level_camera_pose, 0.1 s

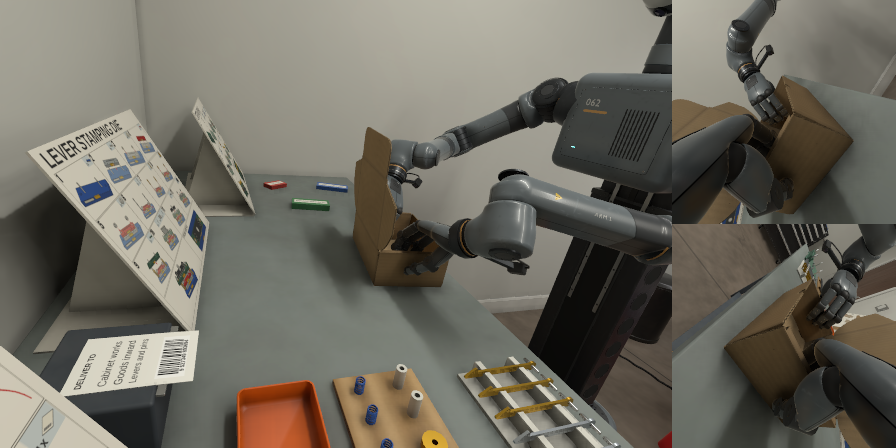R 140 339 823, -45 89 -7, 14 -1 -99, 4, tips 17 38 121, 25 58 123, 6 59 124, -14 61 120. L 183 321 606, -48 86 18, 12 27 -95, 12, tips 14 -35 120, 25 -63 123, 6 -64 123, -14 -64 121. Base. Camera 369, 4 38 92, 99 -11 0
R535585456455589493514499401004t500500500i500500500m500500500r500500500 L546580401452586518512527405012t500500500i500500500m500500500r500500500 B500500500

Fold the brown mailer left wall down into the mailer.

R535587455456589493514500401000t505523489i499490497m500493497r500499499 L545581402453586519512528405000t506480493i499511496m500506498r500505498
